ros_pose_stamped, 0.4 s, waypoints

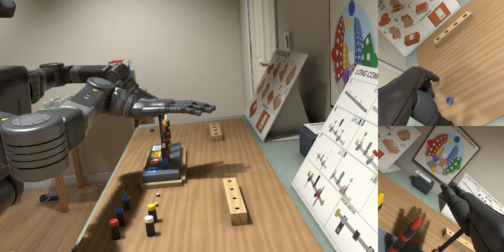R 537 -80 120, 46 0 -89, 89 0 46, 30, tips 56 104 74, 27 143 97, 5 154 102, -18 145 97, -40 123 85. L 410 424 44, 0 0 -100, -100 0 0, 70, tips 15 12 123, 16 -103 125, 6 -43 74, -9 -40 66, -21 -39 60. Base. Camera 581 -996 371, -2 97 -24, 100 0 -10
right_pose: {position: {x: 0.5374, y: -0.0797, z: 0.1196}, orientation: {x: 0.686, y: 0.687, z: 0.170, w: 0.169}}
right_gripper: {position: 0.0296}
right_thumb: {thumb_x: 0.0559, thumb_y: 0.1038, thumb_z: 0.0741}
right_index: {index_x: 0.0268, index_y: 0.1432, index_z: 0.0967}
right_middle: {middle_x: 0.0045, middle_y: 0.1536, middle_z: 0.1016}
right_ring: {ring_x: -0.0176, ring_y: 0.1452, ring_z: 0.0973}
right_little: {little_x: -0.0402, little_y: 0.1226, little_z: 0.0850}
left_pose: {position: {x: 0.4095, y: 0.4244, z: 0.0440}, orientation: {x: -0.706, y: 0.708, z: 0.000, w: 0.001}}
left_gripper: {position: 0.0703}
left_thumb: {thumb_x: 0.0148, thumb_y: 0.0119, thumb_z: 0.1229}
left_index: {index_x: 0.0155, index_y: -0.1033, index_z: 0.1246}
left_middle: {middle_x: 0.0064, middle_y: -0.0434, middle_z: 0.0743}
left_ring: {ring_x: -0.0095, ring_y: -0.0401, ring_z: 0.0657}
left_little: {little_x: -0.0213, little_y: -0.0391, little_z: 0.0595}
base: {forward: 0.0000, left: 0.0000, turn_left: 0.000}

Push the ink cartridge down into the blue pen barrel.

right_pose: {position: {x: 0.5363, y: -0.0796, z: 0.0862}, orientation: {x: 0.685, y: 0.687, z: 0.171, w: 0.172}}
right_gripper: {position: 0.0295}
right_thumb: {thumb_x: 0.0558, thumb_y: 0.1036, thumb_z: 0.0749}
right_index: {index_x: 0.0263, index_y: 0.1430, index_z: 0.0975}
right_middle: {middle_x: 0.0045, middle_y: 0.1531, middle_z: 0.1023}
right_ring: {ring_x: -0.0175, ring_y: 0.1453, ring_z: 0.0972}
left_pose: {position: {x: 0.4084, y: 0.4245, z: 0.0443}, orientation: {x: -0.706, y: 0.708, z: 0.000, w: 0.001}}
left_thumb: {thumb_x: 0.0149, thumb_y: 0.0114, thumb_z: 0.1233}
left_index: {index_x: 0.0155, index_y: -0.1054, index_z: 0.1242}
left_middle: {middle_x: 0.0064, middle_y: -0.0434, middle_z: 0.0744}
left_ring: {ring_x: -0.0095, ring_y: -0.0403, ring_z: 0.0657}
left_little: {little_x: -0.0211, little_y: -0.0391, little_z: 0.0596}
base: {forward: 0.0000, left: 0.0001, turn_left: 0.000}
